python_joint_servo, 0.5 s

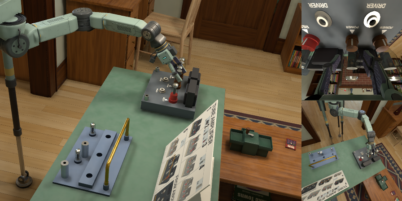R joints -63 94 84 81 102 60 156, 930 229 123, 64 3 -77, -5 100 0, 64. Torso joints 618. Base. Camera 1063 -1277 960, -14 82 -55, 97 24 11
arm.servo_j([-1.092, 1.646, 1.462, 1.405, 1.780, 1.042, 2.716])
arm.gripper.move(0.064)
torso.move(0.618)
base.move(0.000, 0.000, 0.000)

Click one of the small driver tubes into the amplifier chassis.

arm.servo_j([-1.172, 1.698, 1.417, 1.539, 1.758, 1.103, 2.638])
